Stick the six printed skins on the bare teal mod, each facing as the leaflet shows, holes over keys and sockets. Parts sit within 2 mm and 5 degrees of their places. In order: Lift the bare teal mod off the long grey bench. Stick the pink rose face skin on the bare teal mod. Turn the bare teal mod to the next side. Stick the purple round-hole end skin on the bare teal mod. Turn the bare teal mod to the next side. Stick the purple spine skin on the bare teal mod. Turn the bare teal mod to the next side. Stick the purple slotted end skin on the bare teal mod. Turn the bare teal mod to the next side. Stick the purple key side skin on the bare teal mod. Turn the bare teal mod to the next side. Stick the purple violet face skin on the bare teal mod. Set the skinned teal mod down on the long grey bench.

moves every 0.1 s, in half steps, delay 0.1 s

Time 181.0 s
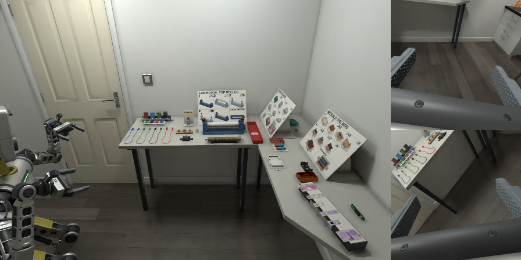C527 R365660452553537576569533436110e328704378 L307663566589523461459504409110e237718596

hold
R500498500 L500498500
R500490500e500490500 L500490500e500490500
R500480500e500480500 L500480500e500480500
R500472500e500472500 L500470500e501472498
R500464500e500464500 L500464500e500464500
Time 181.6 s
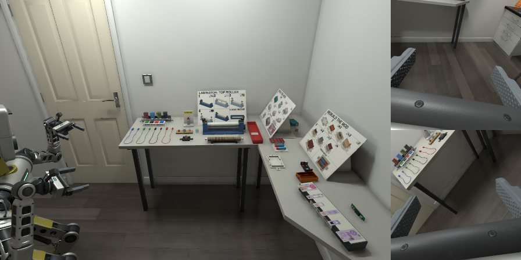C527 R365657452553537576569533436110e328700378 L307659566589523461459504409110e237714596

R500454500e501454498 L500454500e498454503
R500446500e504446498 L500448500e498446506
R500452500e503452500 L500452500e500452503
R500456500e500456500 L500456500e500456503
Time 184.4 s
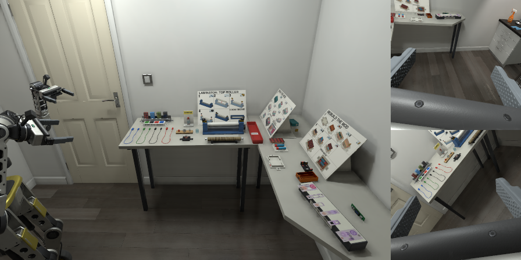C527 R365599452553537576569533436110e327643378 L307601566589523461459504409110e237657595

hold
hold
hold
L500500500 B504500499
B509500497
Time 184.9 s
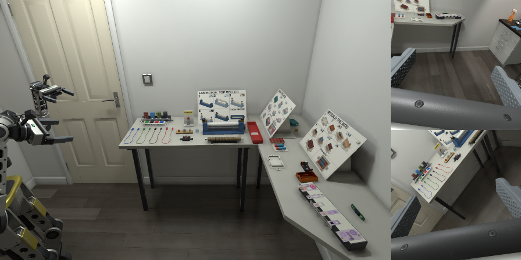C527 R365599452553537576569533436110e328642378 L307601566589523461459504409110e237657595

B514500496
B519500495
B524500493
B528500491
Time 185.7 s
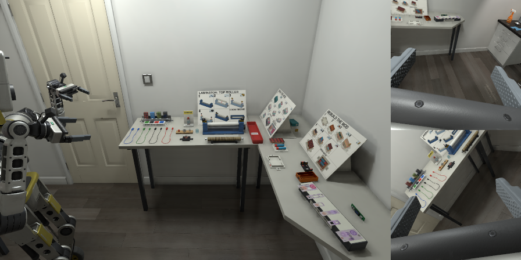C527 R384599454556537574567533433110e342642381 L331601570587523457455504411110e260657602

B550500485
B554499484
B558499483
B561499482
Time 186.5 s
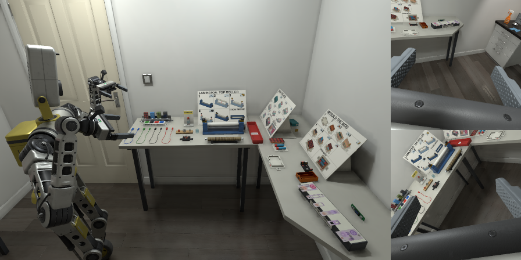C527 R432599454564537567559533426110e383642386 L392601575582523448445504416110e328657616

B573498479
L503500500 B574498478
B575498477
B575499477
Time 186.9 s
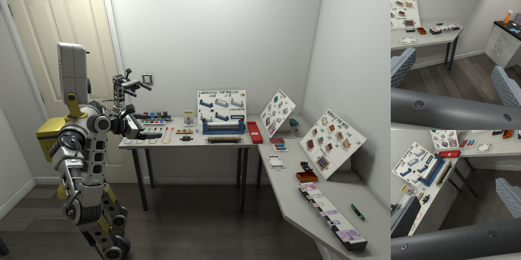C527 R457599452568537563554533423110e401642387 L424601575579523443441504420110e357657619

R500500500 B576499477
B576499478
B576498478
B575498478
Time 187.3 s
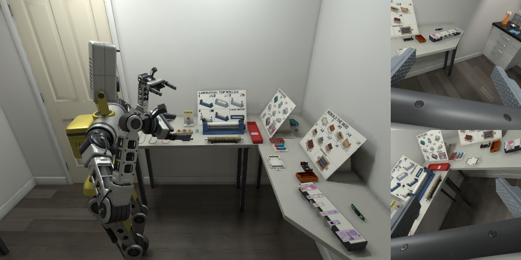C527 R486599448572537559549533419110e426642387 L462601573575523438436504424110e397657621

B574498477
B573499478
B571499479
B569499479
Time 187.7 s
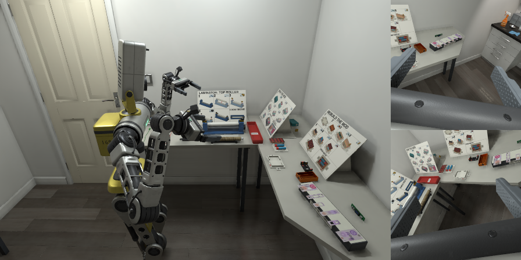C527 R514599442576537554543533416110e450642385 L498601569571523433431504428110e437657621

B567498480
B564499481
B561499482
B558499482
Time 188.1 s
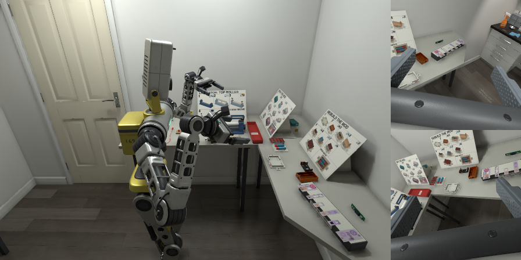C527 R538599435579537549538533414110e472642382 L530601562566523429426504432110e473657618

B555499483
B551499485
B547500486
B543500487
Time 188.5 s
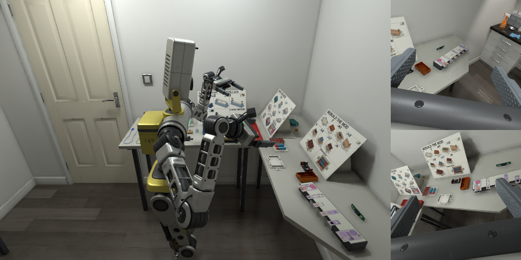C527 R558599428581537545534533412110e489642378 L556601556563523426423504436110e502657614

B539500488
B535499490
B530499491
B525500493
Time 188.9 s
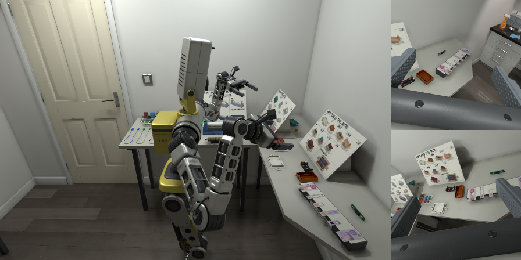C527 R573599422583537542531533411110e504642375 L575601550560523424421504439110e527657610

B520500494
B515500496
B509500497
B504500499
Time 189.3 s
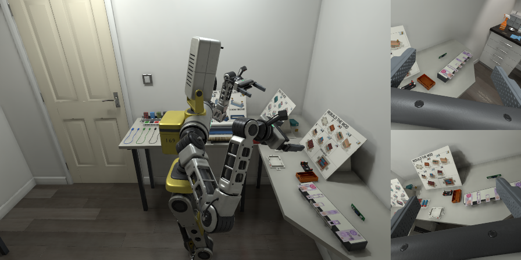C527 R578599420583537541530533410110e509642373 L583601548559523423420504440110e535657608

B503500504
B507500516
B514501530
R506502502 L503502502 B521501544
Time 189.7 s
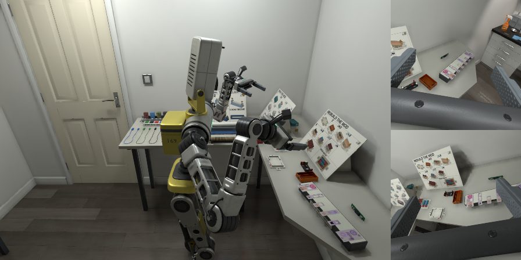C527 R582599423582537544532533411110e513642374 L583601550561523425422504438110e535657609

L502502504 B526501555
R503500502 B530501564
B533502570
L499500502 B534503574
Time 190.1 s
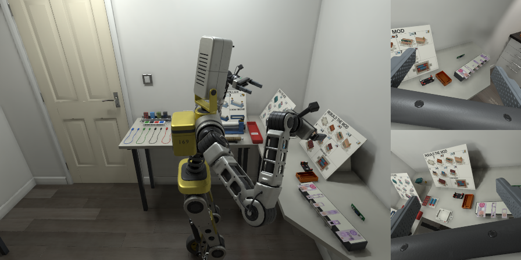C527 R609599442572537559549533419110e552642381 L584601568575523438436504423110e525657615

B534503574
B533502572
B530501566
L501500498 B526501557
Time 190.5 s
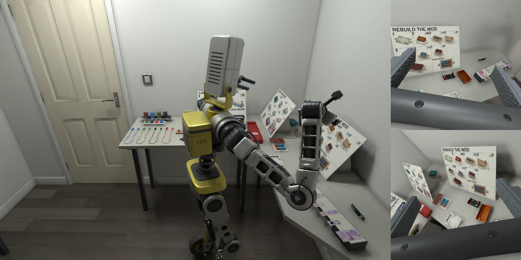C527 R632599469557538573565533432110e590642397 L581601587587523455453504412110e513657620

B521501546
B515501534
B509501520
R498500496 L500498497
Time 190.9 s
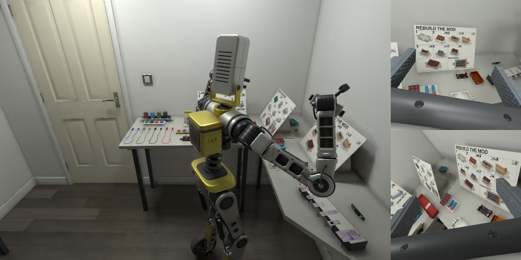C527 R641599484550538578572533439110e605642407 L578601595591523465463504407110e507657622

R498500496
L501500498
hold
hold
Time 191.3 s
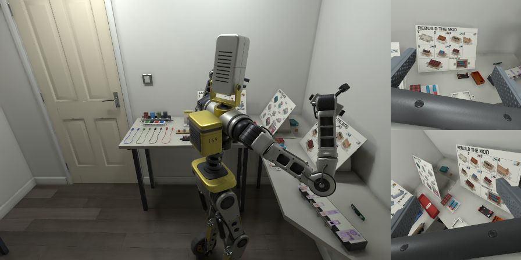C527 R641599484549537579572533439110e607642408 L578601595591523465463504407110e507657622

R500500500 L500500500
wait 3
B501500503
B504500510
B508500520
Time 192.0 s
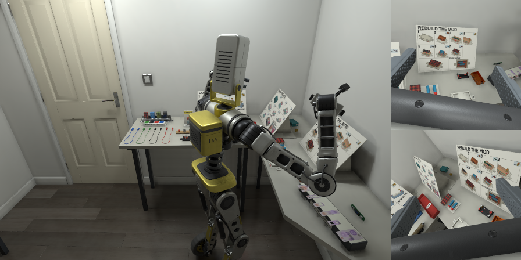C527 R641599484549537579572533439110e607642409 L578601596591523465463504407110e506657622

B511500529
B514501537
R500500503 L499500502 B518501545
B521501553
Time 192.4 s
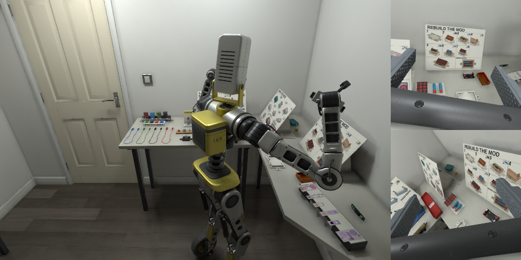C527 R646599496543537582577533445110e618642418 L574601601593523473471504404110e501657622

B523501560
B525501566
L497500500 B527502571
R499500502 B529502575
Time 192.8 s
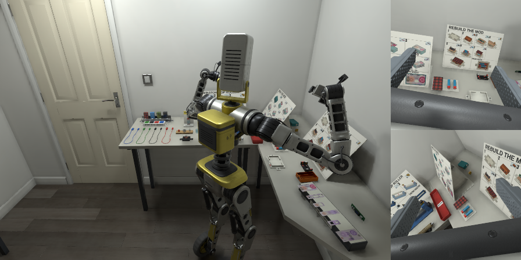C527 R654599522528537588585533459110e640642440 L565601614597523489488504401110e489657621

B531502578
B532502581
B532503583
B532503584
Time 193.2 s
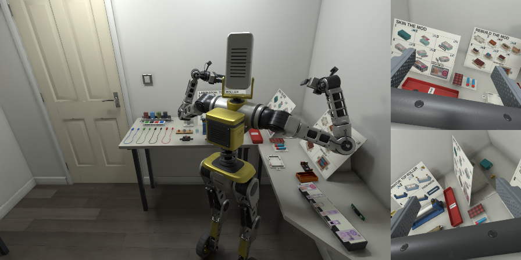C527 R657599564504537593593533483110e667642486 L547601628596523515514504401110e470657615

B532503583
R500500500 B531502581
B530502579
B529502576
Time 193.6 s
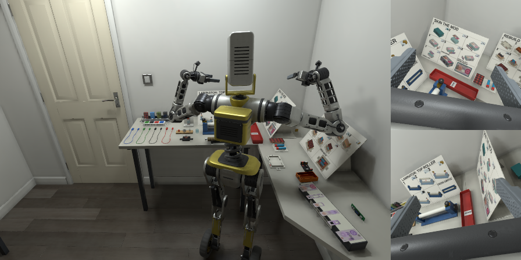C527 R650599602481537591594533506110e679642528 L527601638590523538538504408110e456657606

B528502572
B526502566
B523501560
B520501553
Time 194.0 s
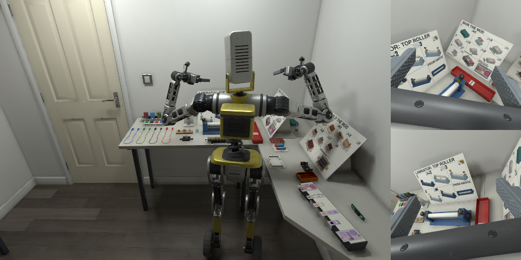C527 R636599632463538585591533526110e680642564 L509601641580523556556504418110e446657596

L501500498 B518501546
B515501539
R501500498 B511500530
B508500521
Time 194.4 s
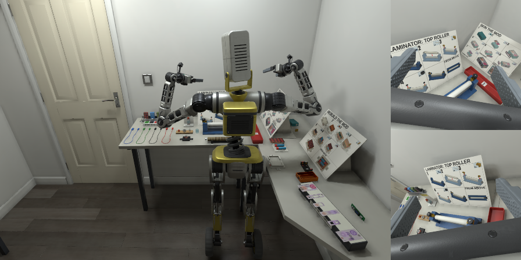C527 R626599648453537580587533536110e678642582 L498601642573523565566504425110e442657590

L503498500 B505500512
R503500500 B504500504
B512500500
B523500499
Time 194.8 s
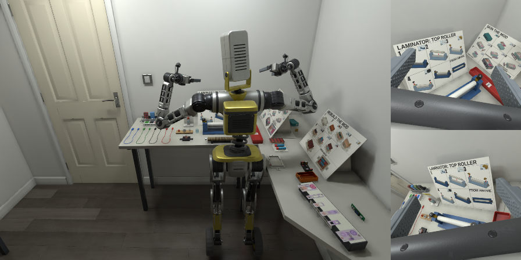C527 R622599653449537578586533540110e677642591 L495601642570523568569504428110e441657590

B527500500
B518500500
hold
hold
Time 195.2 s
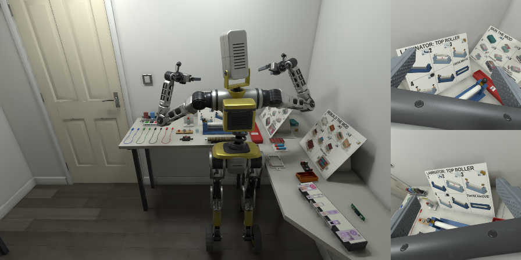C527 R623600663449538578586533540110e677643599 L495602652570524568569503428110e441657597

hold
hold
hold
hold
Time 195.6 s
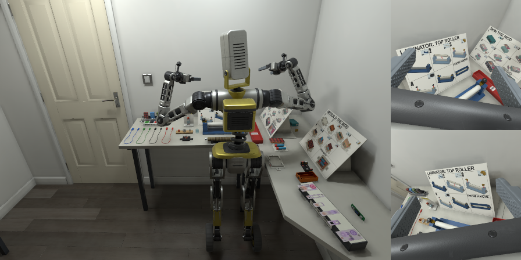C527 R623599661449537578586533540110e677642598 L495601651570523568569504428110e441657597

hold
hold
R521502508496506499500
R545506516493514500500
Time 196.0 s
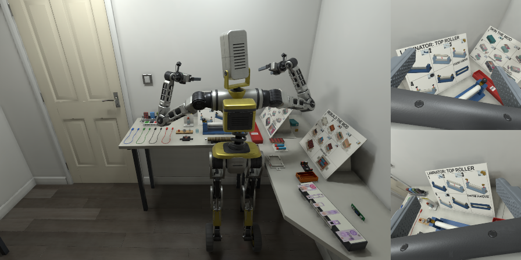C527 R623599661450538578586533540110e677642598 L495601651570523568569504428110e441657597

R574510527488522499500
R597512537484528498500
R612514540481532499500
R619514540478534499500e515468483
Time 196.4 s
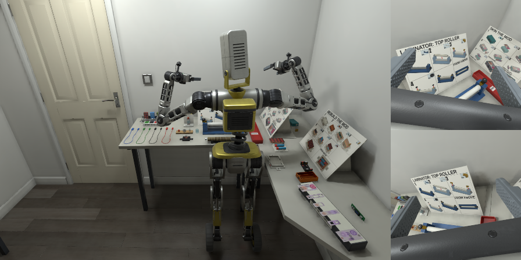C527 R637601667461544581591535524110e680640594 L495601651570523568569504428110e441657597

R621514541478536499500e513464489
R619516540480536497496e508466499
R619520537479534495500
R618528535478532496486
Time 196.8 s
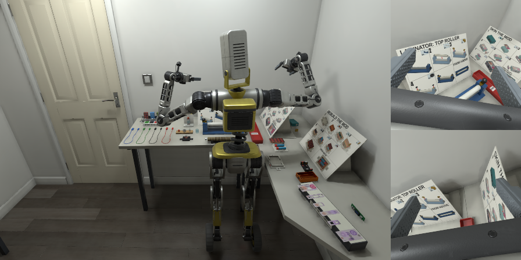C527 R663604675482557580593536495108e682633592 L495601651570523568569504428110e441657597

R615542530478528493500
R609556523474524491489
R597572514471516489500
R584588504471510486500
